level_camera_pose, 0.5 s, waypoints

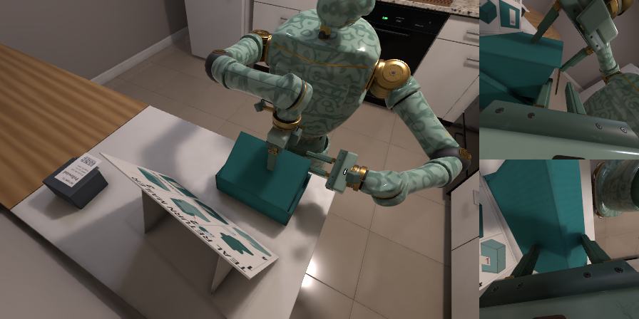R 118 528 464, -2 100 -2, 51 2 86, 81. L 209 538 457, -82 14 56, 41 -53 74, 26. Base. Camera 1469, 1 76 65, 100 -1 0
R530632366498600498551502586081 L552635364418514556541447574026 B500500500

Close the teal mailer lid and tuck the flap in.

R530632366498600499551502586081 L560634357418518554541452577026
